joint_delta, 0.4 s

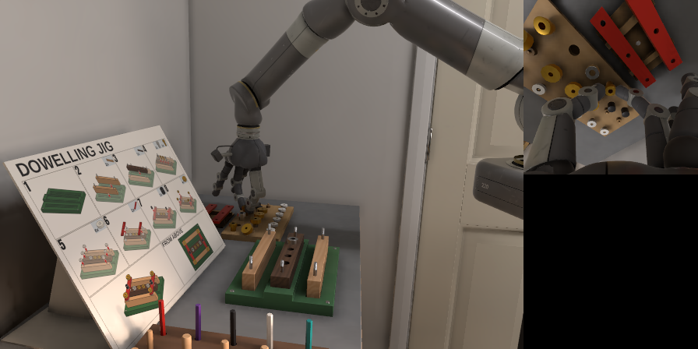R joints 18 54 -33 82 16 60 -8, 558 -420 907, 2 -5 -100, 37 -93 5, 13, tips 0 -20 176, 30 112 167, 0 17 178, -30 112 167. Torso joints 798. Base. Camera 743 673 1243, -20 -95 -23, -98 20 2

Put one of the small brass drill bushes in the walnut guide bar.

R489460493511470527484487t500509497i500487508m500485494r500487508 B500500500
